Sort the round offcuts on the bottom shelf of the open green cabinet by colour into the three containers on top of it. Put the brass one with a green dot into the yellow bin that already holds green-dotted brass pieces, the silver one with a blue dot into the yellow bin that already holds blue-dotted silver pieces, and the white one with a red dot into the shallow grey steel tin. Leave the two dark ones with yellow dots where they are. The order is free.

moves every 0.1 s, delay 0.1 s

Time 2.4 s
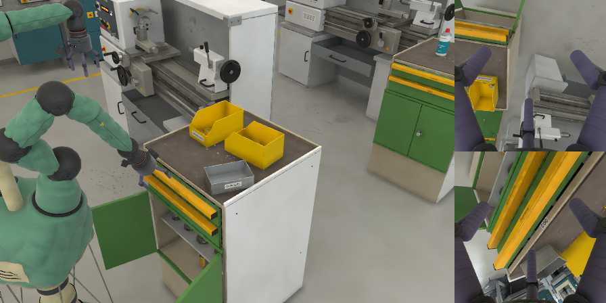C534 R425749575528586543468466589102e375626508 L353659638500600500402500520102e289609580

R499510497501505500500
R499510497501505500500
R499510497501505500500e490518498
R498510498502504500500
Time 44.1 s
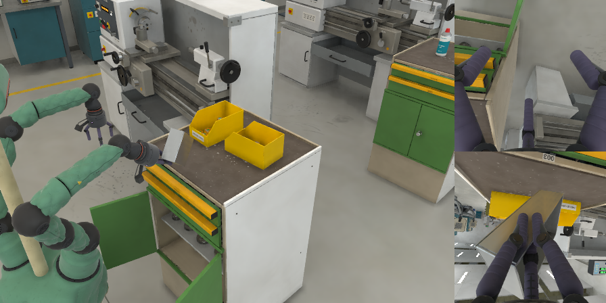C534 R440721564553565554418555516007e356699462 L353743638500600500402500520102e289693580

R499497498475469472500
R499497499475469473500
R499498499476470474500
R498498499477472476500
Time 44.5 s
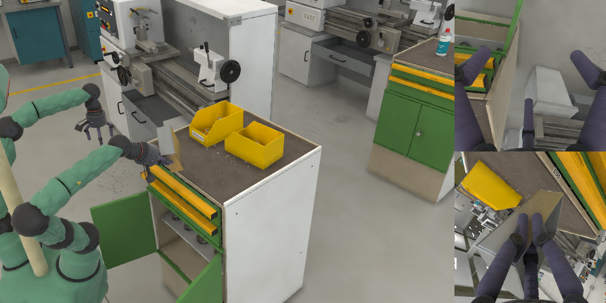C534 R440720564554564554444575466007e356699462 L353743637500600500402500520102e289693580

R498498499478473477500
R498497499481477480500
R499498499485480483500
R499497499489485487500
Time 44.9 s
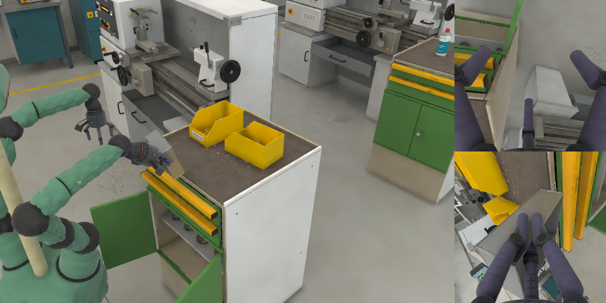C534 R440721564554565554480572434007e356699462 L353743638500600500402500520102e289693580

R498498499493490491500
R498497499496495495500
hold
hold
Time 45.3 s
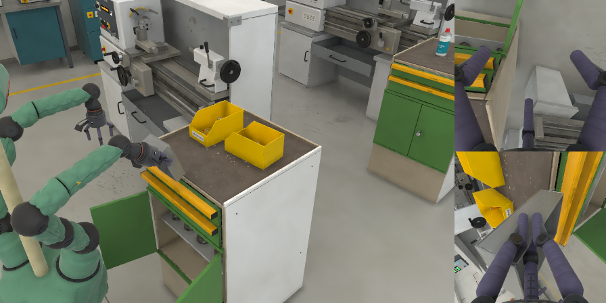C534 R440721563554564555496567425007e355699462 L353743637500600500402500520102e289693580

hold
R485509496497497504500
R472521492493494508500
R462535488488492511500
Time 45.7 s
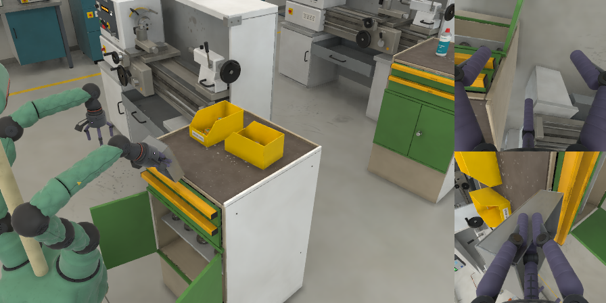C534 R438723563551567554496564424007e356699462 L353743638500600500402500520102e289693580

R460545485486492513500
R465555484485493514500
R473561483485494513500
R485564483486495512500
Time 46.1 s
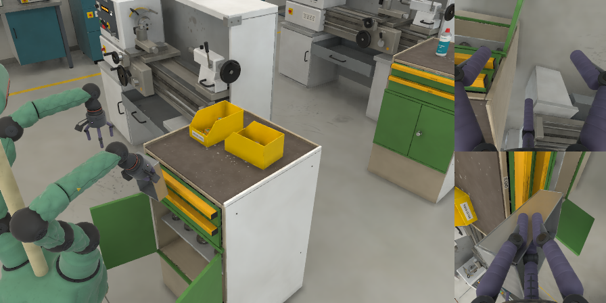C534 R426740558535582545495550413007e355701459 L353743637500600500402500520102e289693580

R496565483488496511500
R508564484490498509500
R516563484492499507500
R520563484492500506500
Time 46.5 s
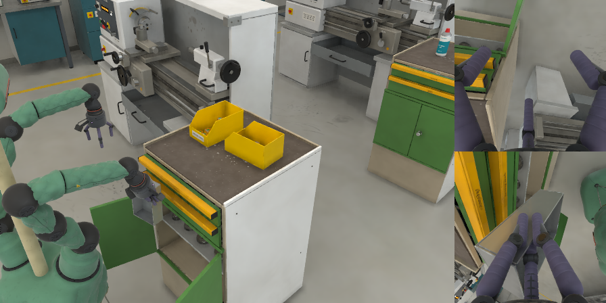C534 R425764553522592533494535407007e345693476 L353743638500600500402500520102e289693580

R523562484493500505500
R523562485493500505500
R524561486493500505500
R523561487494501505500
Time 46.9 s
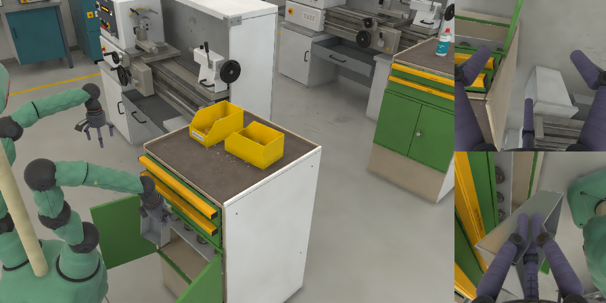C534 R434787548516596525492526404007e355685496 L353743638500600500402500520102e289693580

R523561488495501504500
R521562490497502502500
R520562493498503500500
R519563497499505497500
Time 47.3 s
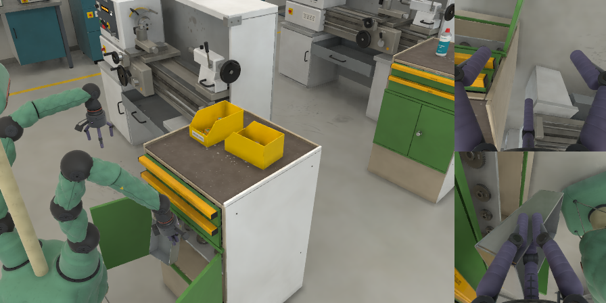C534 R442810544512598518489520403007e378685508 L353743638500600500402500520102e289693579

R517561499500506495500
R512550502501506494500
R508535502502505494500
R506525503502504495500e520519508
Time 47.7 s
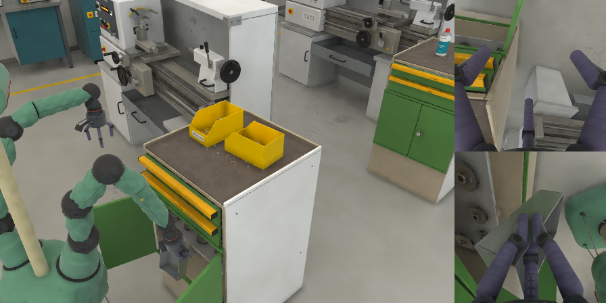C534 R448831543518597517483520403007e399693514 L353743638500600500402500520102e289693579

R505521504502503495500e508522505 Le502503501
R504521505502503496500e497528504 Le502501501
R504520505503504495500e485531502 Le501498501
R503520505503505494500e477535501 Le501497501
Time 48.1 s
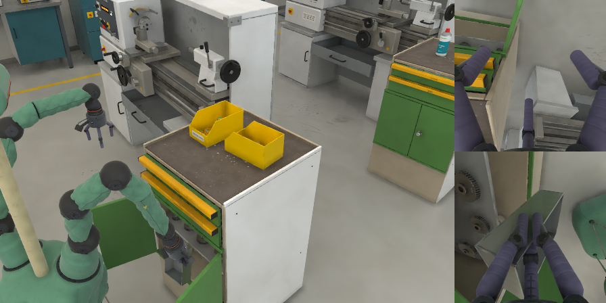C534 R451840544525595518480523405007e403701516 L353743638500600500402500520102e289693580

R502520506503505494500e472538501 Le501498501
R502520506503504494500e469539500 Le501499500
R503520506504504494500e468540500
R502518507504504494500e471538500 Le501502500
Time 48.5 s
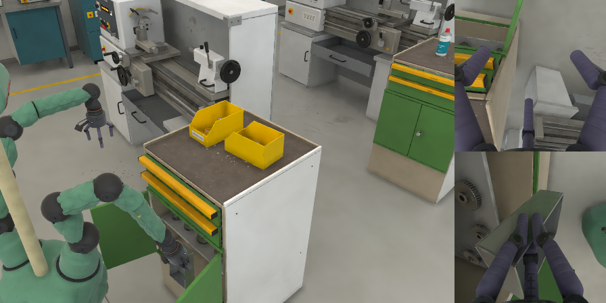C534 R452848545533593519476527407007e395714516 L353743638500600500402500520102e289692580

R501514507504504494500e483528501 Le501499501
R502509505503503495500
R501509503503503496500e506509504
R501509503503503496500e509508503
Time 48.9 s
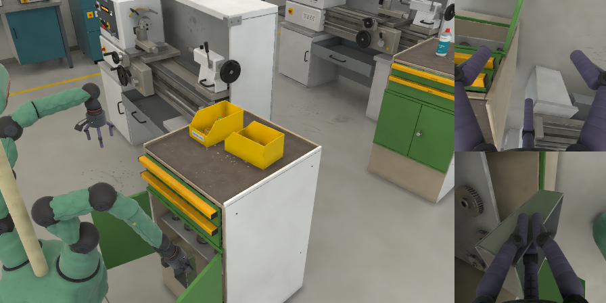C534 R453855547540590520474532409007e388724516 L353743637500600500402500520102e289692580

R500508503503503496500e511506503
R500508503502502496500e510507503
R500507503502502496500e513508504
R500508503503502496500e511507503
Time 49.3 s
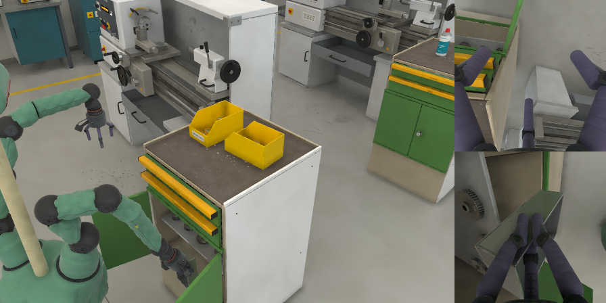C534 R454859547545587520473535411007e391727517 L353743637500600500402500520102e289692580

R501509503503503495500e513509504
R502519505506505492500e524519507
R504529508508507489500e536531511
R504536509511507486500e542543512
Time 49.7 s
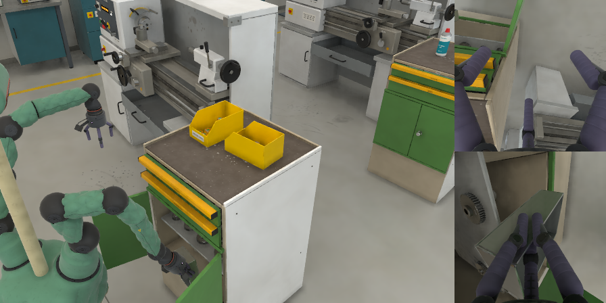C534 R455864549552582522471541414007e396730519 L353743637500600500402500520102e289692580

R504536509512506485500e541552512
R504535509513505485500e536557511 Le501501500
R504534510513504485500e529561509
R504534510513504485500e524567509
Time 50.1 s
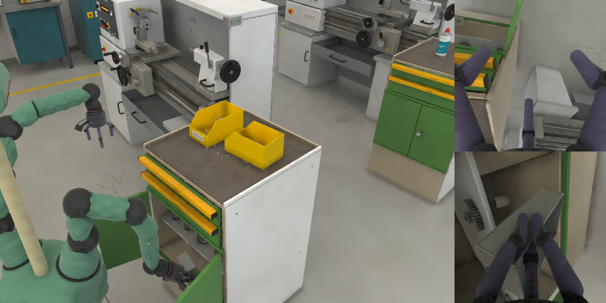C534 R457878552568568528474558423007e411747523 L353743638500600500402500520102e288692579

R506531512513503485500e516566508
R507529515513502484500e509567508 Le501500501
R509527518513501484500
R510524520512501483500
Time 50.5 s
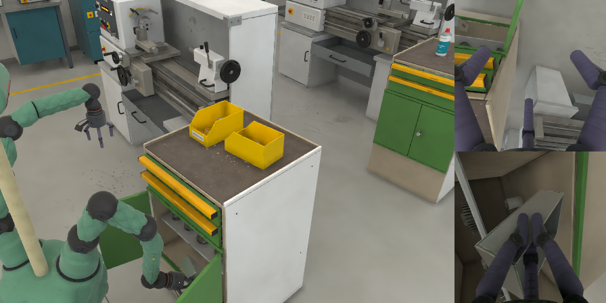C534 R460890557580549534483573434007e417770526 L353743638500600500402500520102e288692579

R513519524512500482500
R515515529512500481500
R519509534512500481500
R523502541511500480500
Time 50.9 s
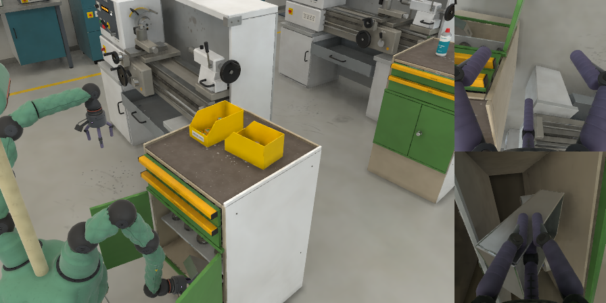C534 R465897566589525538500583445007e416793531 L353743638500600500402500520102e288692579

R525494545510499480500
R524488543508499482500
R520486535506499486500
R512489521504500492500
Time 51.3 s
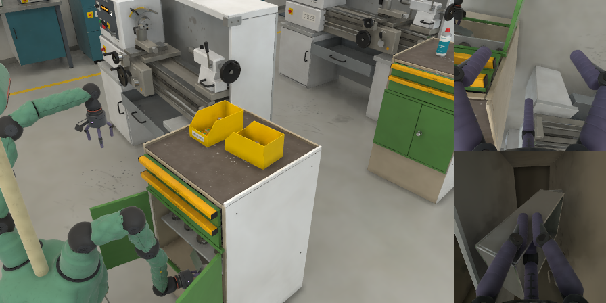C534 R473896581592500540520587454007e413809539 L353743638500600500402500520102e288692579

R506493510
R501496503
hold
hold
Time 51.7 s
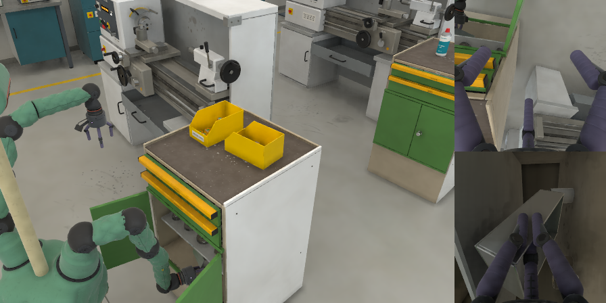C534 R476895585591495540524587456007e413812542 L353743638500600500402500520102e288692579

hold
hold
R501497499
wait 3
R514497507503500496500
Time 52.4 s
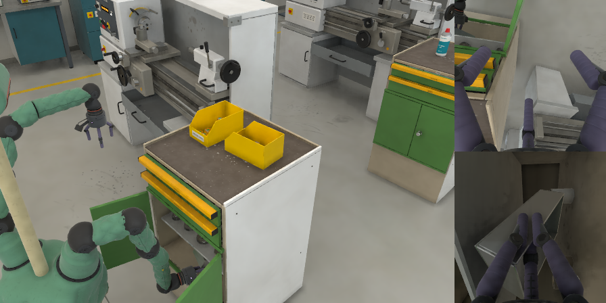C534 R476895585591495540524587456007e413812542 L353743638500600500402500520102e288692579

R529496514504499492500
R542495520505499489500
R545495521505500488500e512534512
R546494522505500490500e516532514
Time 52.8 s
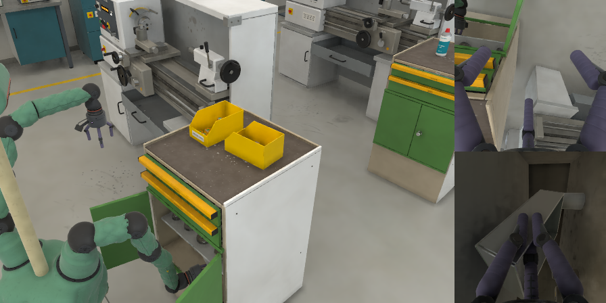C534 R486894590590485540532586460007e414819544 L353743638500600500402500520102e288692579

R546495522504500493500e517527514
R546495521e512521511
R545495520501500500500e511514510
R539494517500500502500e512508509
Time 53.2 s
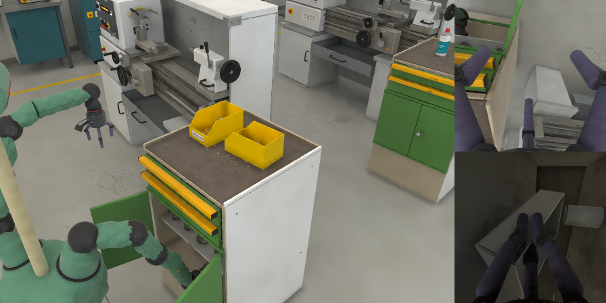C534 R503894598589476539539584463007e419829548 L353743638500600500402500520102e288692579

R531494514499500503500
R519496508
R509496504
hold
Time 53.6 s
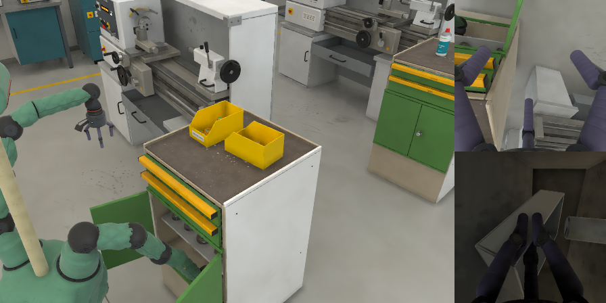C534 R513893602589479540537584461007e422831551 L353743638500600500402500520102e288692579

hold
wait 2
R501503500500500503500
R503510501498500507500
R505515502496500511500
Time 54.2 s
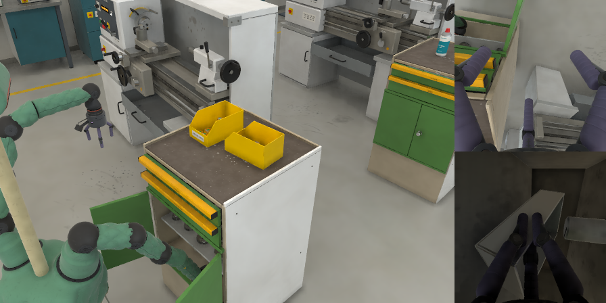C534 R514894603590480540536585461007e422831551 L353743638500600500402500520102e288692579

R505518502495500512500
R505517502496500512500
R505515502497500510500
R503508501498500506500
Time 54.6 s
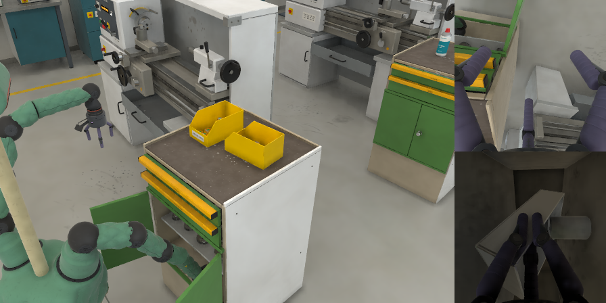C534 R516901604591495541524586456007e424828551 L353743638500600500402500520102e288692579

hold
R495498498
R492496496
R488496494
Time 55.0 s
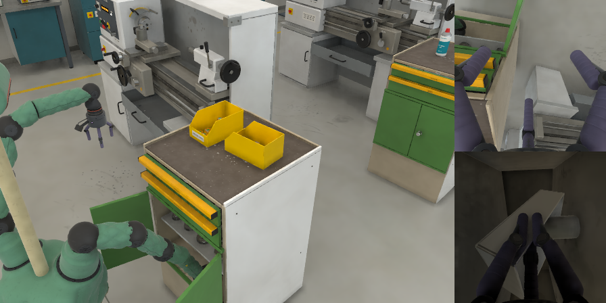C534 R516904604591502541519587454007e425827551 L353743638500600500402500520102e288692579

R486497493
R481497491
R475498489
R473497488
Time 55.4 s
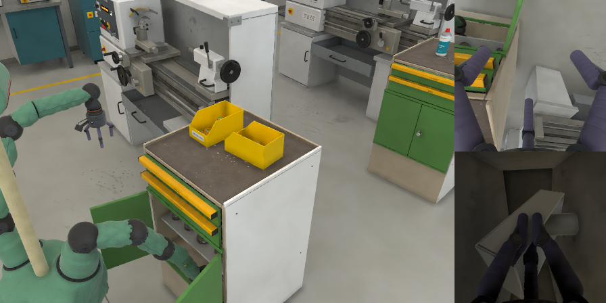C534 R511904602591502540519587454007e426824551 L353743638500600500402500520102e288692579

R472497488
R472497488
R471497487
R471497487
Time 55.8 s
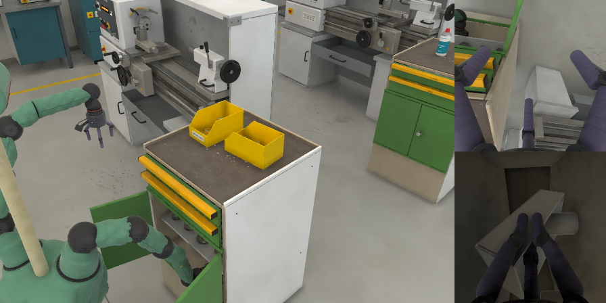C534 R502903597591502541519587454007e426820549 L353743638500600500402500520102e288692579

R472497487
R472497488
R472498488501500500500
R471498487
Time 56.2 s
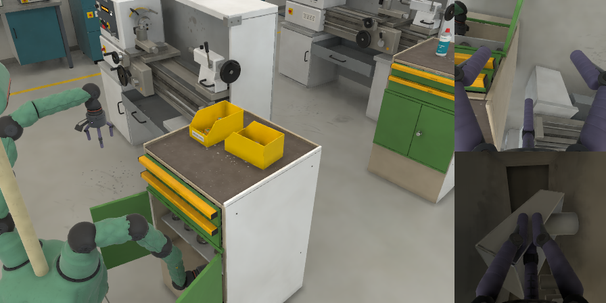C534 R492903593591502541519587454007e425818548 L353743638500600500402500520102e288692579

R472497487
R474497488
R478497490501500499500
R486493494502500497500
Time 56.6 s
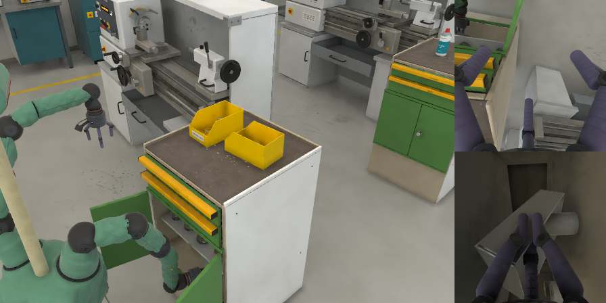C534 R482903588591502541519587454007e424816546 L353743638500600500402500520102e288692579

R495488497503500494500
R497480499505500490500
R496475498506500487500
R494474497507500486500
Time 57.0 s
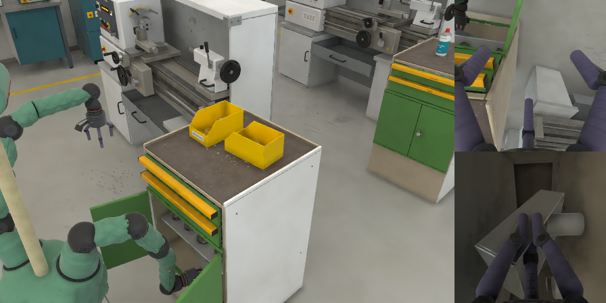C534 R479900587591496541524587456007e422817546 L353743638500600500402500520102e288692579

R494477497506500488500
R496484498504500492500
R496491499
R492496496
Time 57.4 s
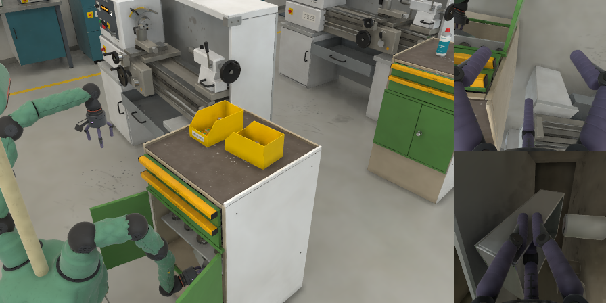C534 R477893586590481540536585461007e421819545 L353743638500600500402500520102e288692579

R483498493
R473498488
R465497485
R464497484501500499500
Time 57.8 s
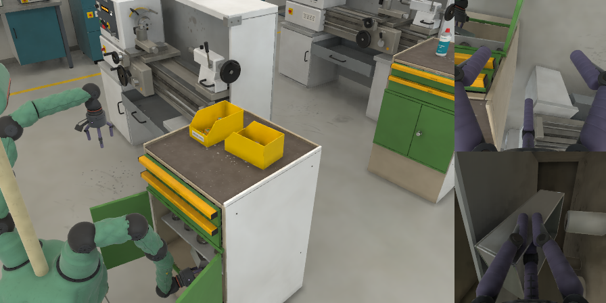C534 R472893584589480540536585461007e420819545 L353743638500600500402500520102e288692579

R469497486e487501493
R480497490e490503495
hold
hold
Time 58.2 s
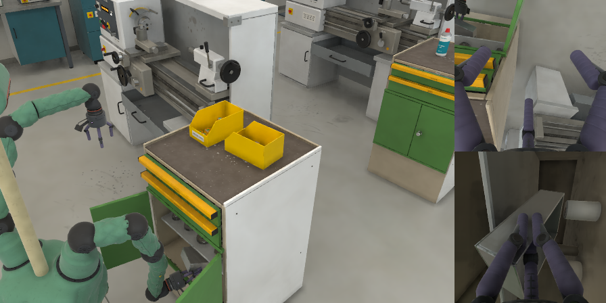C534 R461893579589480540537585461007e416819542 L353743638500600500402500520102e288692579

hold
R500500493499500505500
R500503487496500511500
R500504480493500516500
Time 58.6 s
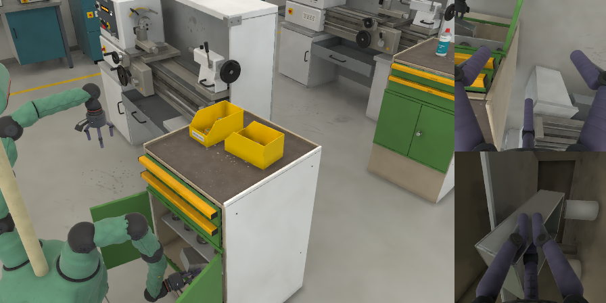C534 R460893578590483540534585460007e416818542 L353743638500600500402500520102e288692579

R500504477492500519500
R499502474492501520500
R498500475492501521500
R498496475491501521500
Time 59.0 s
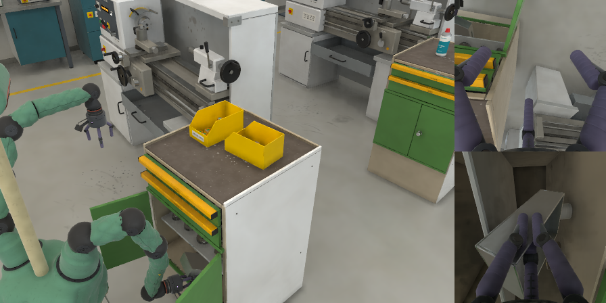C534 R460895569591509540513586451007e422806537 L353743637500600500402500520102e288692579

R498494476491500521500
R497490477490500520500
R496487478490500520500
R495482479489500520500
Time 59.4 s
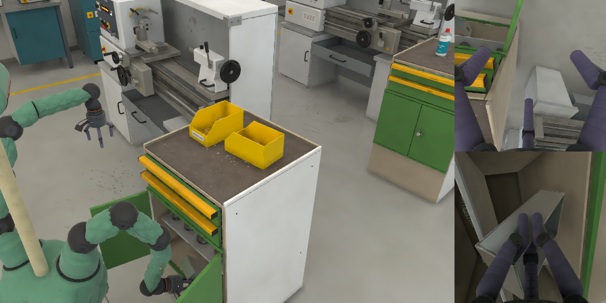C534 R459894561585538537491580440007e428789531 L353743637500600500402500520102e288692580

R495477481489499520500
R494471483488498519500
R494465484488498518500
R493458486488497518500
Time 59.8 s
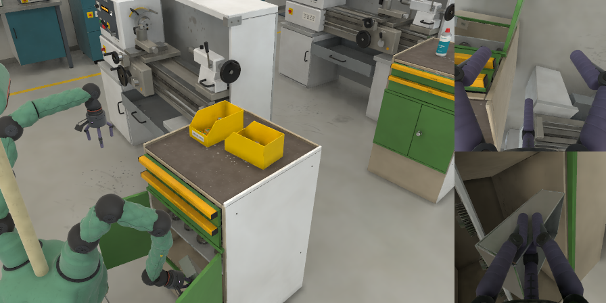C534 R457886554572562531474565428007e431766527 L353743638500600500402500520102e289692580

R492451488488496518500
R491446489488493518500
R490443490489492518500
R490442490490490518500
